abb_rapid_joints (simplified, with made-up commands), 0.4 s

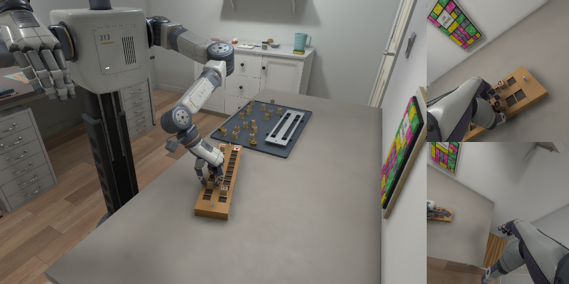R joints 98 75 -63 120 -97 93 -137, 469 -328 1261, 0 0 -100, 100 0 0, 96, tips 15 -12 123, 21 106 124, 4 106 125, -13 107 122, -28 104 102. L joints 80 5 -107 79 49 -85 117, 590 -12 906, 0 0 -100, -85 -53 0, 16, tips 15 -26 124, 15 -69 125, 7 -44 68, -10 -41 60, -22 -39 54. Torso joints 773. Base. Camera 1046 -487 1434, -59 63 -50, 73 69 1
T_ROB_R: MoveAbsJ [98.4,74.5,-63.5,119.8,-96.9,92.6,-136.7], v10, fine, tool0;
T_ROB_R: g_MoveTo 96.0;
T_ROB_R: Set_thumb [15.0,-12.0,123.1];
T_ROB_R: Set_index [21.1,105.6,124.2];
T_ROB_R: Set_middle [4.0,106.3,125.3];
T_ROB_R: Set_ring [-12.5,106.7,121.6];
T_ROB_R: Set_little [-28.1,104.4,102.2];
T_ROB_L: MoveAbsJ [80.3,4.7,-107.4,78.8,48.9,-85.0,116.7], v10, fine, tool0;
T_ROB_L: g_MoveTo 15.6;
T_ROB_L: Set_thumb [15.2,-25.8,124.1];
T_ROB_L: Set_index [15.4,-68.8,125.0];
T_ROB_L: Set_middle [6.8,-43.9,67.7];
T_ROB_L: Set_ring [-10.1,-40.5,59.6];
T_ROB_L: Set_little [-21.8,-39.5,54.3];
Set_torso [773.3];
Set_base [0.0,0.0,0.0];

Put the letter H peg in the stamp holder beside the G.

T_ROB_R: MoveAbsJ [98.7,74.3,-63.4,119.7,-96.8,93.0,-136.6], v10, fine, tool0;
T_ROB_L: MoveAbsJ [84.0,6.5,-106.7,83.0,51.6,-87.4,117.0], v80, fine, tool0;
T_ROB_L: g_MoveTo 15.8;
T_ROB_L: Set_thumb [15.3,-25.3,124.1];
T_ROB_L: Set_index [15.3,-69.0,124.9];
T_ROB_L: Set_middle [6.2,-43.4,73.1];
T_ROB_L: Set_ring [-10.0,-40.0,65.0];
T_ROB_L: Set_little [-21.7,-39.7,57.0];
Set_torso [771.6];
Set_base [0.0,-0.1,0.0];
